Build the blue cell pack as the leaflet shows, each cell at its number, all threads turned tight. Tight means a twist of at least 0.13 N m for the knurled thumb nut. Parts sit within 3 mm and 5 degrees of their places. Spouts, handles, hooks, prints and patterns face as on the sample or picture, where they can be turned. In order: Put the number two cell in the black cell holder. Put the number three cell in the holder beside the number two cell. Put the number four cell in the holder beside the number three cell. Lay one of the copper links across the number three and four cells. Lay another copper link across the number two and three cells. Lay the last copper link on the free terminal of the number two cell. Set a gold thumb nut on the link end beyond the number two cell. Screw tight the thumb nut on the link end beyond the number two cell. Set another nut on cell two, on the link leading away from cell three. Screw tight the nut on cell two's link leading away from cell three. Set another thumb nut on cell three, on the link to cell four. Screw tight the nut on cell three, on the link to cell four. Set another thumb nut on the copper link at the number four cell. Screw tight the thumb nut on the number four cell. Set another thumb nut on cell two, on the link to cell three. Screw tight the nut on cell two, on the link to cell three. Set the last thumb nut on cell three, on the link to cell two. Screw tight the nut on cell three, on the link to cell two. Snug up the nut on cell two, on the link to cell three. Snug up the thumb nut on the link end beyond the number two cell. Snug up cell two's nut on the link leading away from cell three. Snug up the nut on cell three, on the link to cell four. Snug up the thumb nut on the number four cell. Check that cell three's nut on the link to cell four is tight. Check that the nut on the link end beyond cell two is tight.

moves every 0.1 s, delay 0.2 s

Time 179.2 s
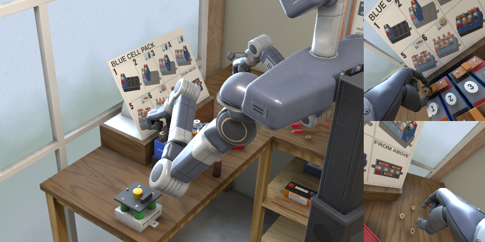C531 R562728693500600501466500594016t515525624i516569625m507543574r490540566l479539560e618716620 L489736612500600500581500441010t508471623i523436625m507455570r490458562l478459556e498717525

Lt502489498i500512498
Lt501485497i502516497
Lt497487497i502514496
Li502514496
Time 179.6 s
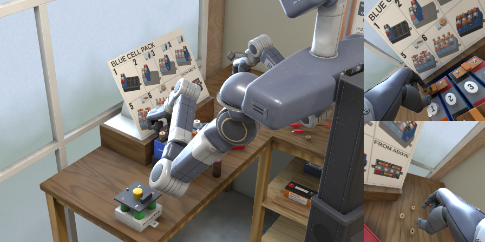C531 R562728693500600501466500594016t515525624i516569625m507543574r490540566l479539560e618716620 L489736612500600500581500441008t517469623i516438625m507455570r490458562l478459556e498717525

Lt497487496i503514495
Lt497486496i504514495
Lt497485496i504515495
Lt498484496i504515495
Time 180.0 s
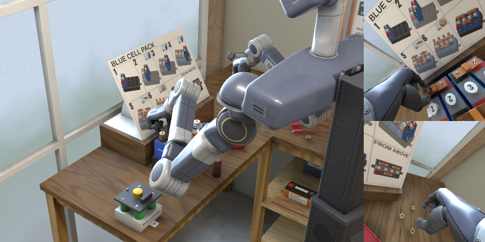C531 R562728694500600500466500594016t515525624i516569625m507543574r490540566l479539560e618716620 L489735612500600500581500441007t514469624i516439625m507455570r490458562l478459556e498717525

Lt499484497
Lt501484497i501516495
Lt502484497
Lt497498500i503503500
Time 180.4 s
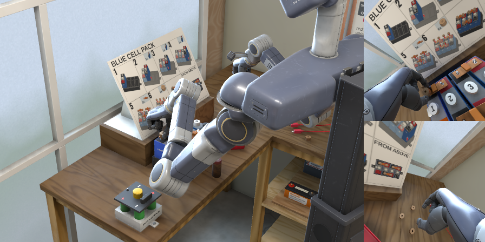C531 R562728693500600501466500594016t515525624i516569625m507543574r490540566l479539560e618716620 L489735612500600500581500441003t507466624i524441625m507455570r490458562l478459556e498717525

Lt495501500i504500500
Lt496503500i504498500
Lt501505500i500496499
Lt507507500i493493500
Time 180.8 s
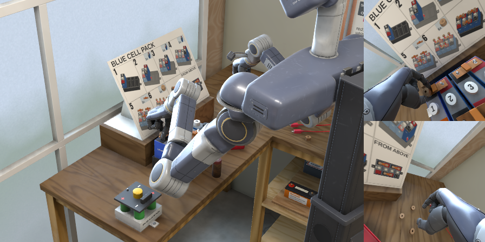C531 R562728693500600501466500594016t515525624i516569625m507543574r490540566l479539560e618716620 L489735612500600500581500441001t502465624i528442626m507455570r490458562l478459556e498717525

Lt513507500i487493500
Lt514505500i488495500
Lt509499499i493502499
Lt504491498i498510498
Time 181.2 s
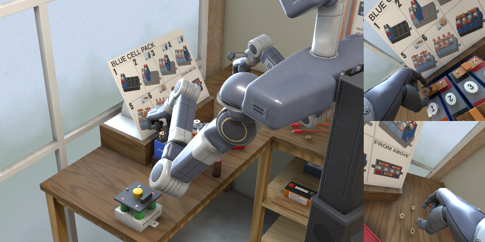C531 R562728693500600501466500594016t515525624i516569625m507543574r490540566l479539560e618716620 L489736612500600500581500441012t511472624i520435625m507455570r490458562l478459556e498717525

Lt501485497i501515497
Lt497486497i502515496
hold
Lt497487496i503514495
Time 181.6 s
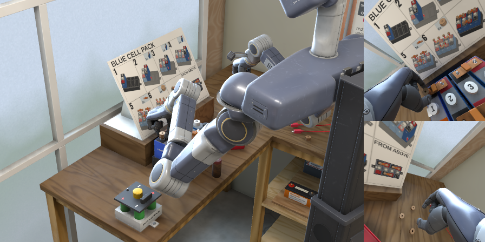C531 R562728693500600501466500594016t515525624i516569625m507543574r490540566l479539560e618716620 L489736612500600500581500441007t517469623i515439625m507455570r490458562l478459556e498717525

Li504514495
Lt497486496i504515495
Lt498485496i504515495
Lt498484496
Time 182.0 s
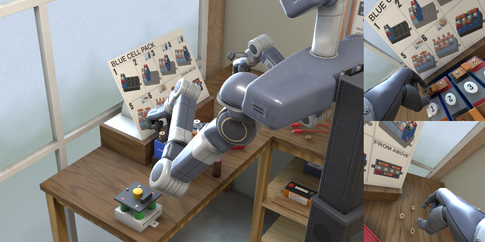C531 R562728694500600501466500594016t515525624i516569625m507543574r490540566l479539560e618716620 L489735612500600500581500441007t513469623i518439625m507455570r490458562l478459556e498717525

Lt500484497i502516495
Lt501484497
Lt497497500i503504500
Lt496500500i503500500
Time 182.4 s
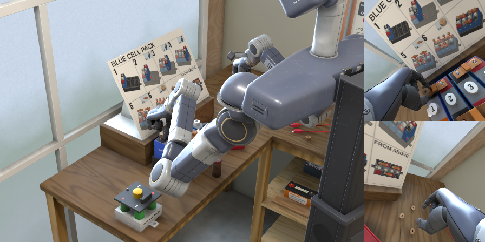C531 R562728693500600501466500594016t515525624i516569625m507543574r490540566l479539560e618716620 L489735612500600500581500441002t507466623i525442625m507455570r490458562l478459556e498717525

Lt496502500i504499500
Lt499504500i502497499
Lt504506500i496494500
L501500499t511507500i489493500
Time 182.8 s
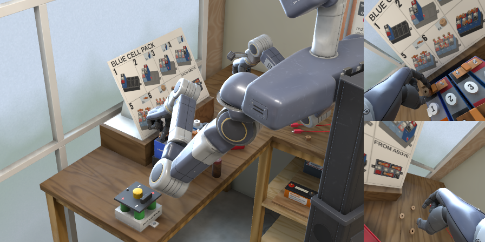C531 R562728693500600501466500594016t515525624i516569625m507543574r490540566l479539560e618716620 L489735612500600500581500441002t502466623i529442625m507455570r490458562l478459556e498717525

Lt514506500i486495500
Lt511502500i490499500
Lt506494499i496506499
Lt502487497i501513497
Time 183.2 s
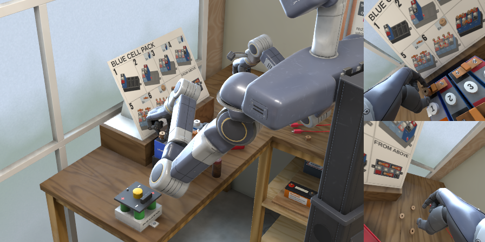C531 R562728693500600501466500594016t515525624i516569625m507543574r490540566l479539560e618716620 L489736612500600500581500441012t511472624i519435625m507455570r490458562l478459556e498717525

Lt501484496i503516496
Lt498487497
Lt497487497
Li503514495
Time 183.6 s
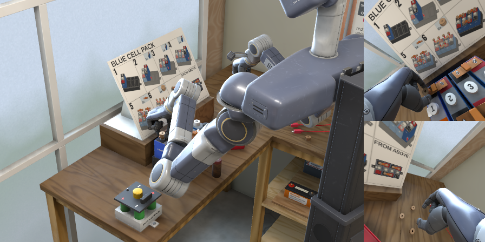C531 R562728693500600501466500594016t515525624i516569625m507543574r490540566l479539560e618716620 L489736612500600500581500441007t517469623i516439625m507455570r490458562l478459556e498717525

Lt497486496i503515495
Li504515495
Lt498484496i503516495
Li502516495
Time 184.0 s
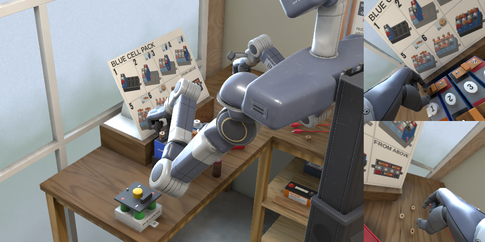C531 R562728694500600501466500594016t515525624i516569625m507543574r490540566l479539560e618716620 L489736612500600500581500441006t513468624i518439625m507455570r490458562l478459556e498717525

Lt500484497i500516495
hold
L500500499t495498500i504502500
Lt493501499i505499499
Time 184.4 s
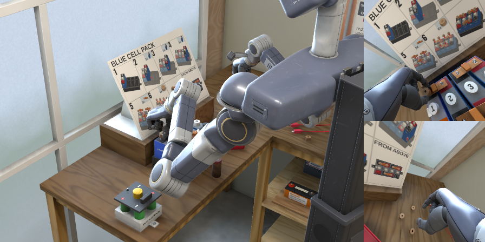C531 R562728693500600501466500594016t515525624i516569625m507543574r490540566l479539560e618716620 L489736612500600500581500441003t508466624i524441626m507455570r490458562l478459556e498717525

Lt495502499
Lt501505500i499495500
Lt509507500i492493500
Lt514506500i487494500
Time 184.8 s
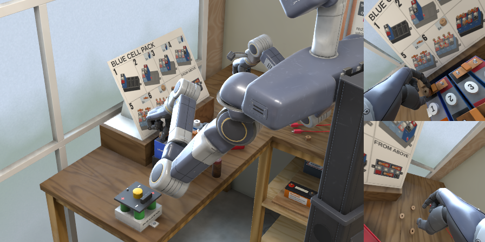C531 R562728693500600501466500594016t515525624i516569625m507543574r490540566l479539560e618716620 L489736612500600500581500441003t501467623i529441625m507455570r490458562l478459556e498717525

Lt513503500i489498500
Lt508497499i494503499
Lt503490498i499511498
Lt501485497i502515497
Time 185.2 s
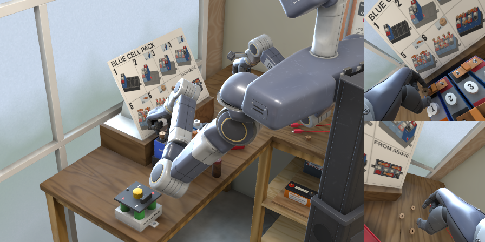C531 R562728693500600501466500594016t515525624i516569625m507543574r490540566l479539560e618716620 L489736612500600500581500441012t516473623i517435625m507455570r490458562l478459556e498717525

Lt497487497i502514496
hold
Lt497487496i502514495
Lt498487496i503514495
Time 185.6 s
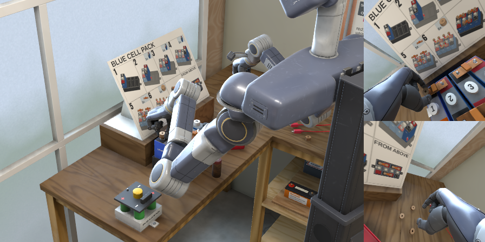C531 R562728693500600501466500594016t515525624i516569625m507543574r490540566l479539560e618716620 L489736612500600500581500441006t516469623i516439625m507455570r490458562l478459556e498717525

Lt498486496
Lt498485496i504514495
Li503515495
Lt499485496
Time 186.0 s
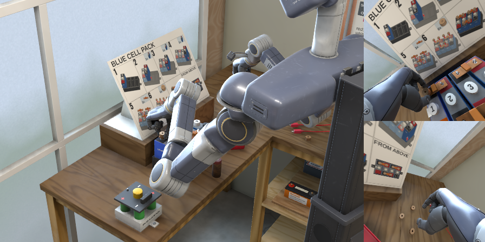C531 R562728694500600500466500594016t515525624i516569625m507543574r490540566l479539560e618716620 L489736612500600500581500441006t513468623i518439625m507455570r490458562l478459556e498717525

Li500515495
Lt495498500i502502500
Lt493501500i503499500
Lt493502500i503498500
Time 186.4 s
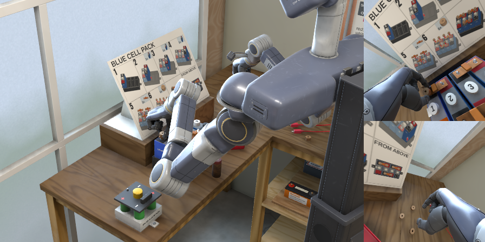C531 R562728693500600501466500594016t515525624i516569625m507543574r490540566l479539560e618716620 L489736612500600500581500441004t511467624i523441625m507455570r490458562l478459556e498717525

Lt498503499i500497499
Lt505505500i495496500
Lt511505500i491496500
Lt512503500i490497500
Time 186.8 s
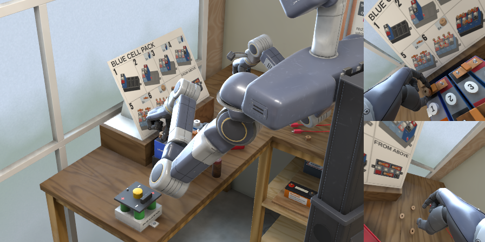C531 R562728693500600501466500594016t515525624i516569625m507543574r490540566l479539560e618716620 L489736612500600500581500441008t504470623i526438625m507455570r490458562l478459556e498717525

Lt508499500i494501500
Lt504492498i498508498
Lt501486497i501514497
Lt500485497i502515496
